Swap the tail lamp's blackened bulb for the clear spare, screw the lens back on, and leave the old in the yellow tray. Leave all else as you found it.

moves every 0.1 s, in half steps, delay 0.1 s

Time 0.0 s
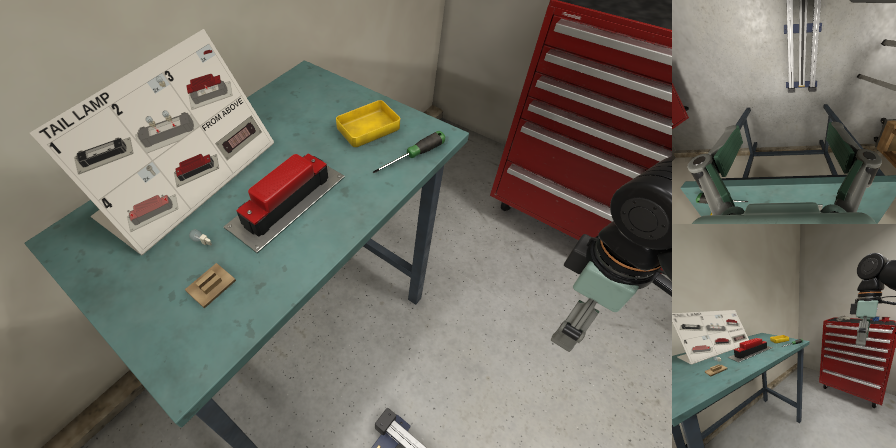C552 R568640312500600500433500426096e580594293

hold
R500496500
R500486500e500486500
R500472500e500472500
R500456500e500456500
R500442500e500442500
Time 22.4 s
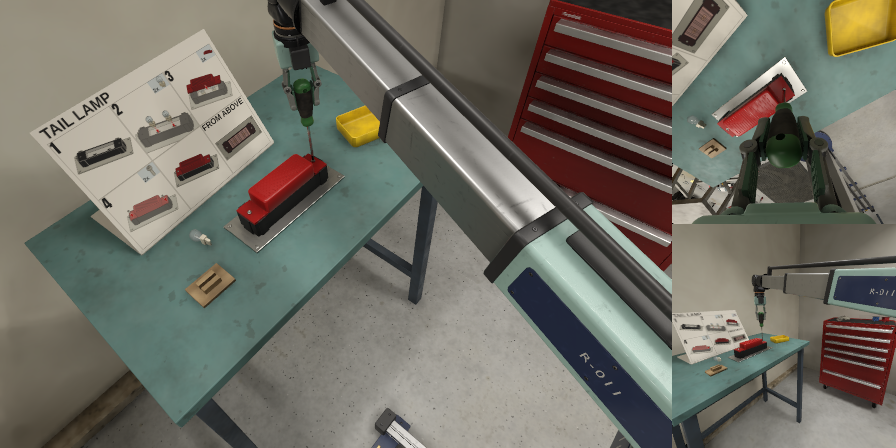C552 R473630428501600500599500511033e485577407

R500500500500632500500
R500500500500636500500
R500500500500636500500
R500500500500636500500
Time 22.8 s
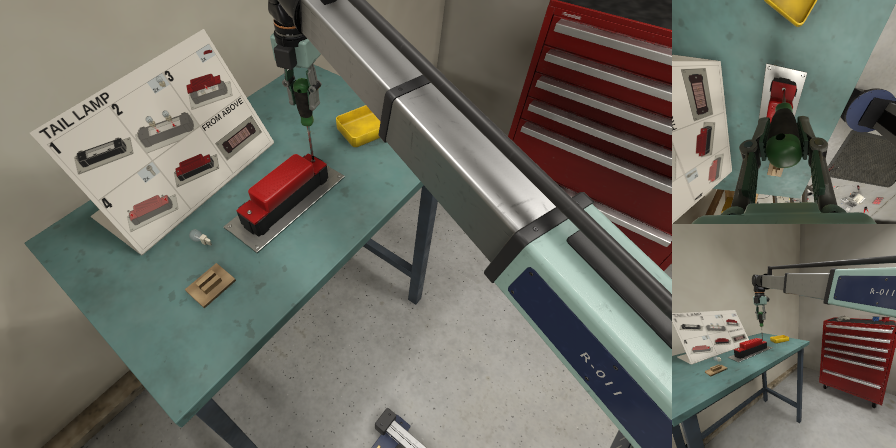C552 R473630428500600500571500429033e485578407

R500500500500638500500
R500500500500638500500
R500500500500638500500
R500500500500636500500
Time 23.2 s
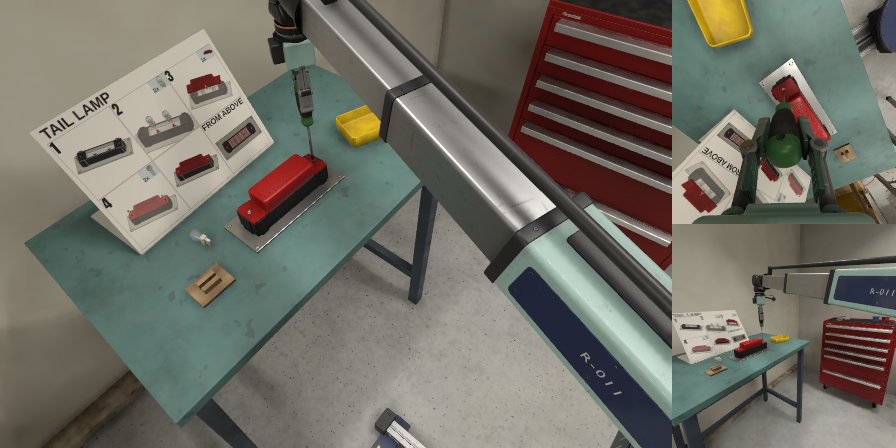C552 R473630428500600500507500400033e486578407

R500500500500636500500
R500500500500636500500
R500498500500638500500
R500498500500638500500
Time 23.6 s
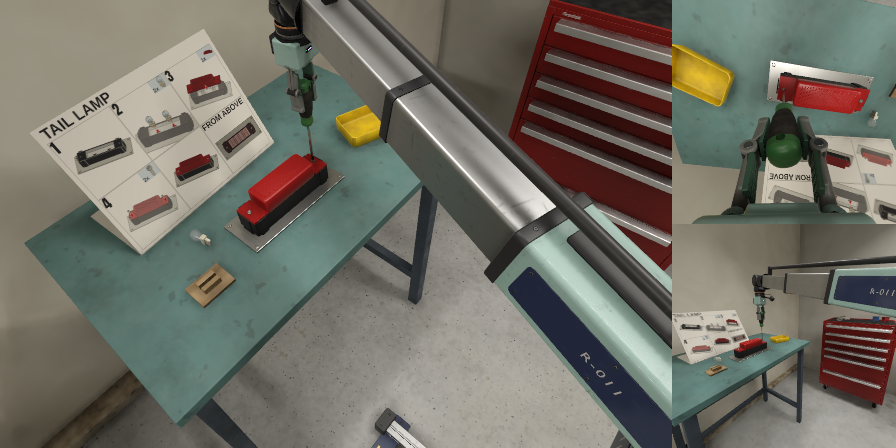C552 R473630428500600500432500426033e486578407

R500498500500638500500
R500500500500636500500
R500500500500636500500
R500500500500636500500
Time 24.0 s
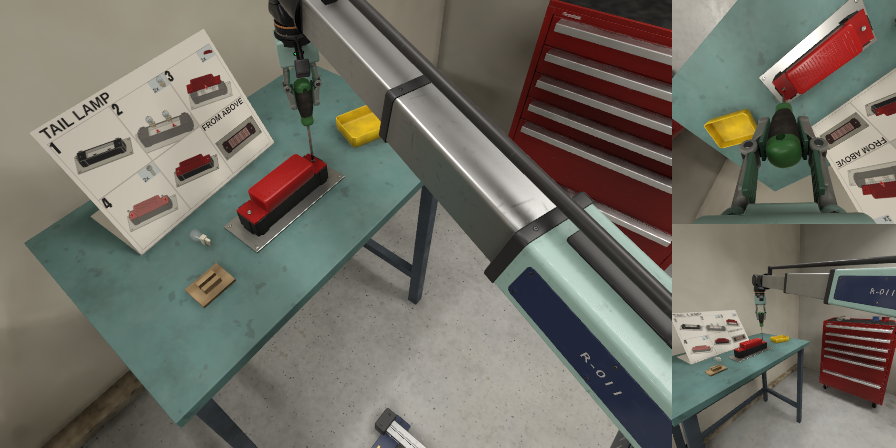C552 R473630428500600500400500509033e485578407

R500500500500638500500
R500500500500638500500
R500500500500638500500
R500500500500636500500
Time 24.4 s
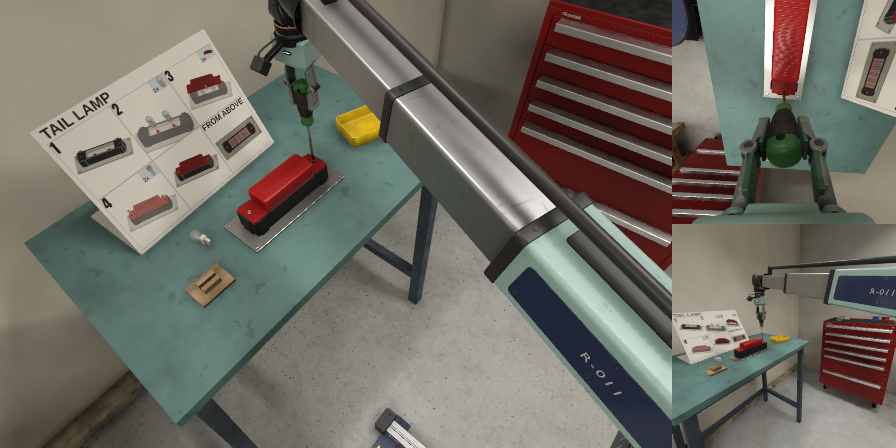C552 R473630428500600500431500572033e485578407

R500500500500630500500
R502504499500592500500
R502506499500542500500
R500506500500470500500
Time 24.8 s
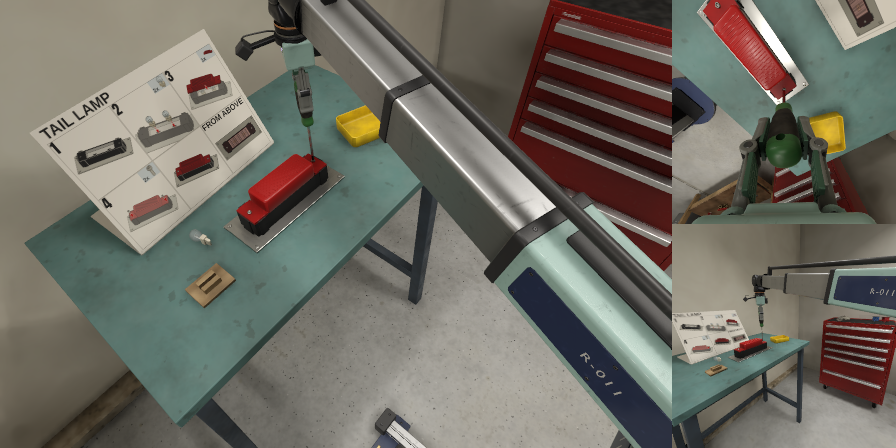C552 R473631428500600500482500598033e486578407

R500504500500414500500
R500504500500378500500
R500504500500366500500
R500504500500362500500
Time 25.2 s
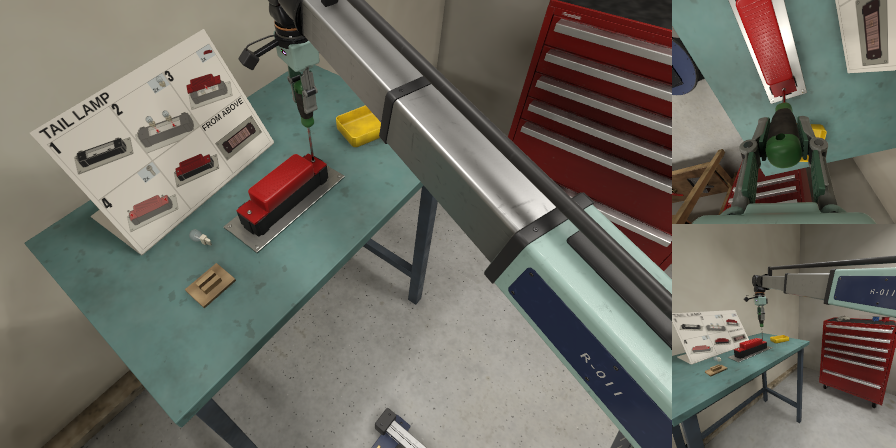C552 R473631428500600500431500572033e486578406

R498504501500362500500
R498504501500362500500
R498504501500362500500
R498504501500362500500
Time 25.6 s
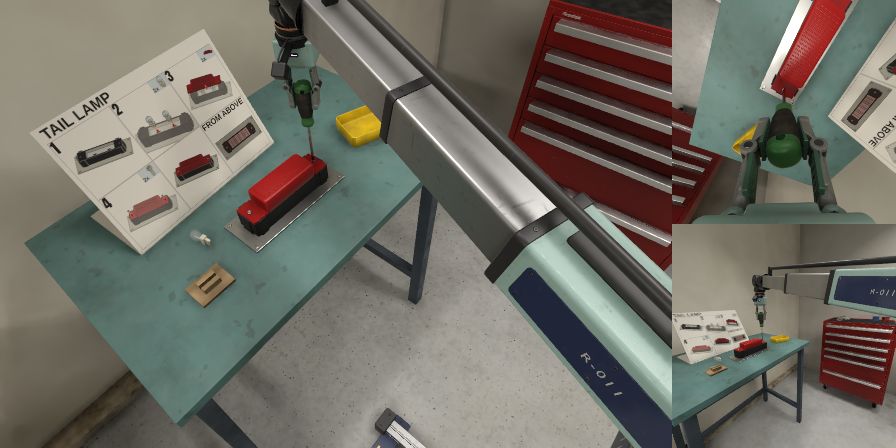C552 R473631428500600500401500490033e486578407

R500504500500360500500
R500504500500360500500
R500504500500360500500
R498504501500362500500
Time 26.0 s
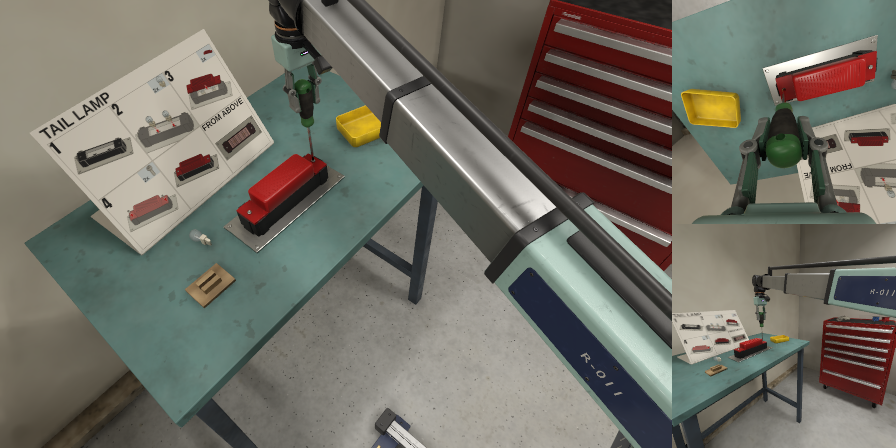C552 R473631428500600500432500427033e486578407

R498504501500362500500
R498504501500362500500
R500504500500362500500
R500504500500362500500
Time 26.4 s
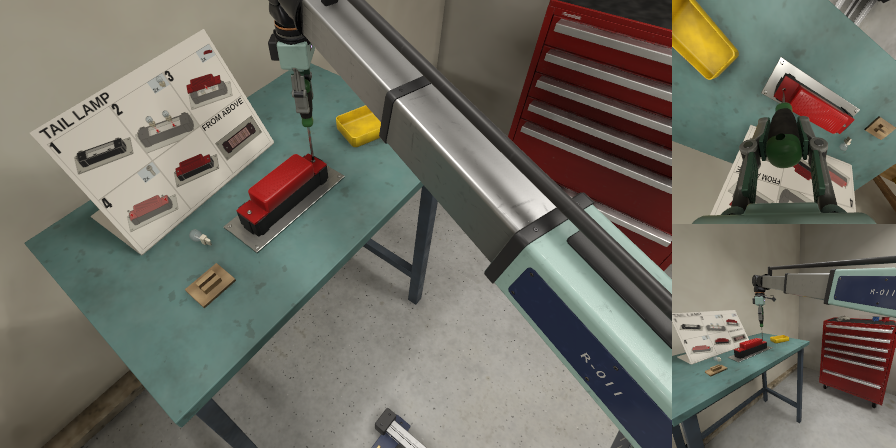C552 R473631428500600500506500400033e486578407

R500504500500360500500
R500504500500360500500
R500504500500360500500
R500504500500362500500
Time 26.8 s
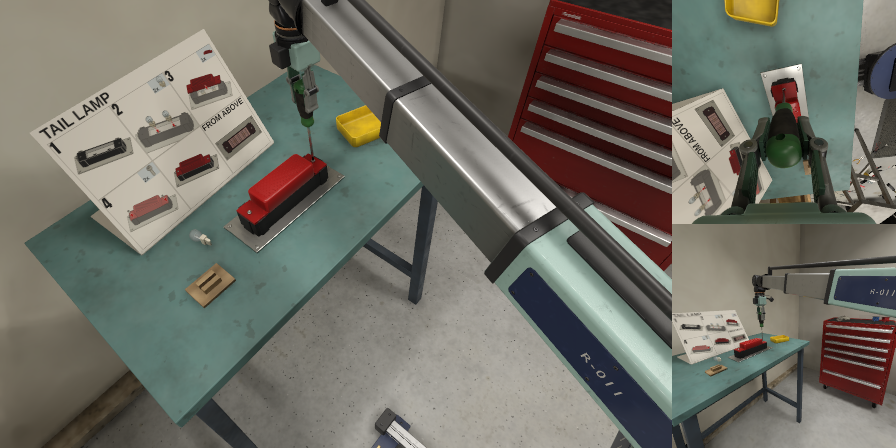C552 R473631428500600500577500436033e486578407

R500504500500362500500
R500504500500362500500
R500504500500368500500
R500504500500406500500
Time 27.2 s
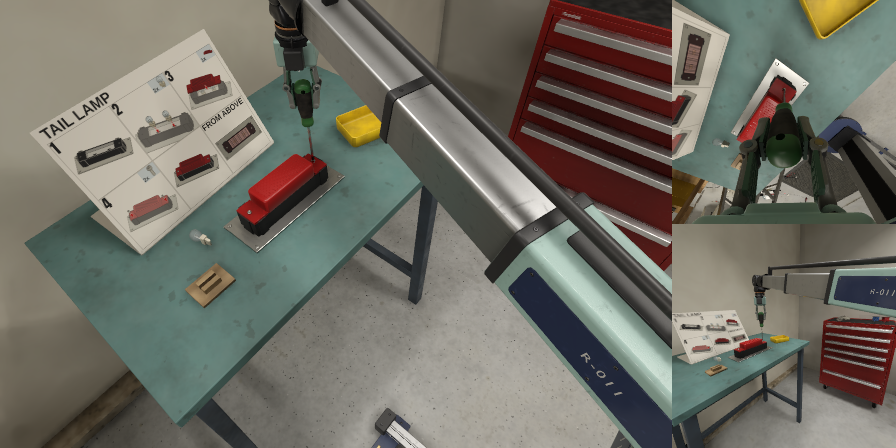C552 R473630428500600500599500511033e486578407

hold
R498504501499482498500
hold
hold
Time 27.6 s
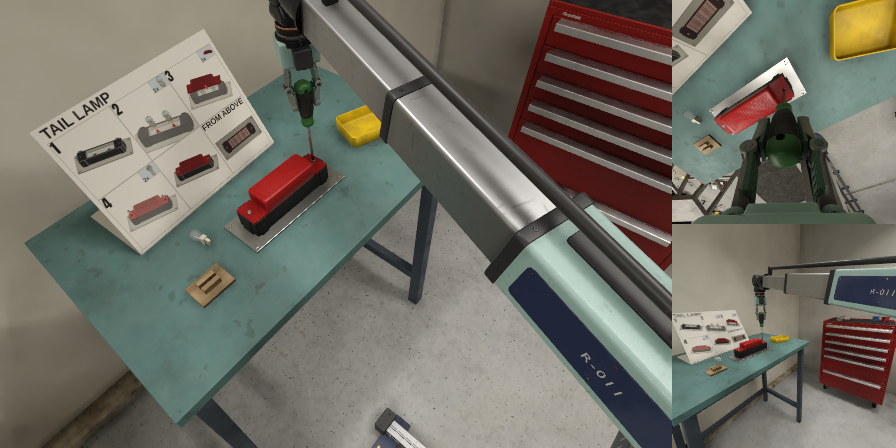C552 R473630428500600500595500532033e485578407

R500504500500500500500
hold
R500498500
R500494500500508500500
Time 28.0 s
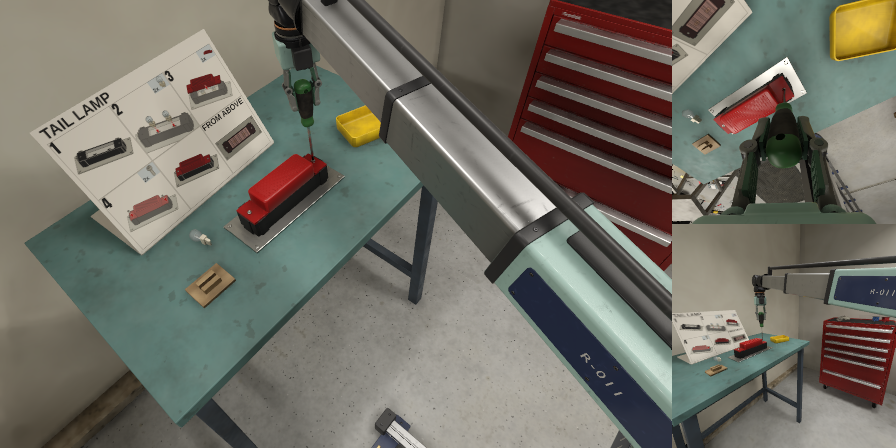C552 R473630428500600500595500532033e485578407

R500494500500544500500
R500496500500588500500
R500500500500620500500
R500500500500634500500
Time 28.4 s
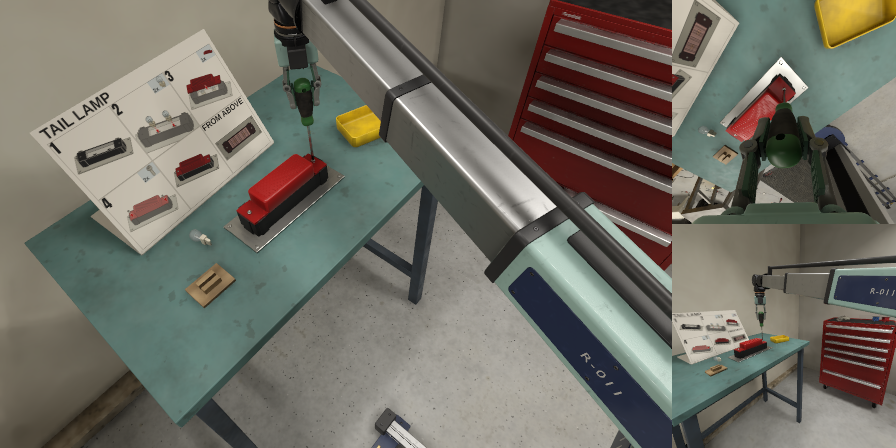C552 R473630428500600500600500492033e485577407

R500500500500636500500
R500498500500636500500
R500500500500636500500
R500500500500638500500
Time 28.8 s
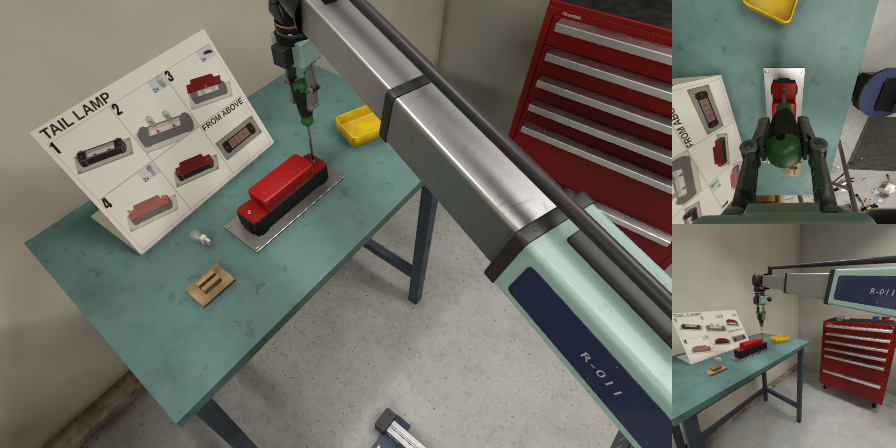C552 R473630428500600500563500422033e486577407

R500500500500638500500
R500500500500638500500
R500500500500636500500
R500500500500636500500
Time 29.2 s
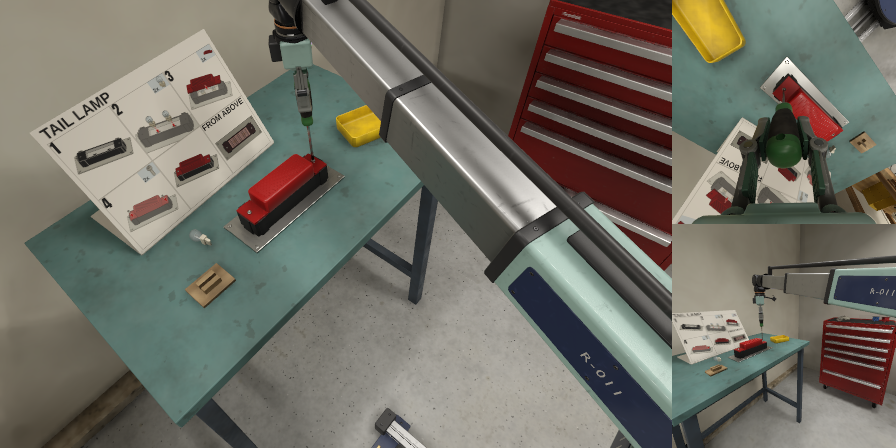C552 R473630428500600500486500401033e486577407

R500498500500636500500
R500498500500638500500
R500498500500638500500
R500500500500638500500
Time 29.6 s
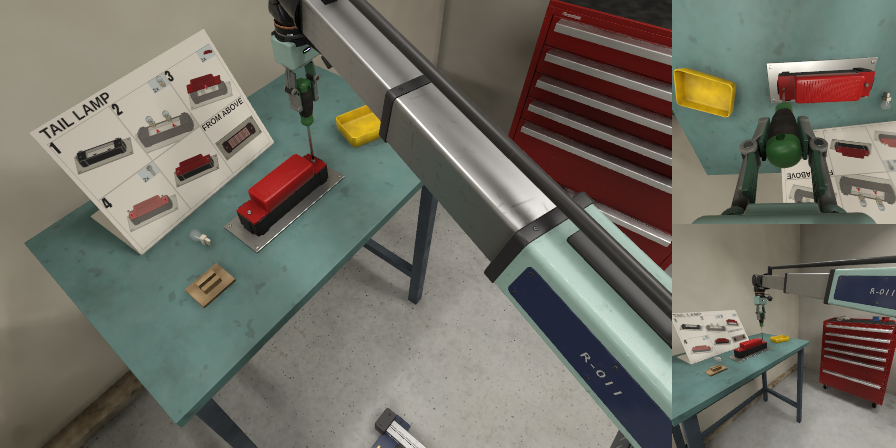C552 R473630428500600500419500442033e485577407

R500500500500636500500
R500500500500636500500
R500500500500636500500
R500500500500638500500
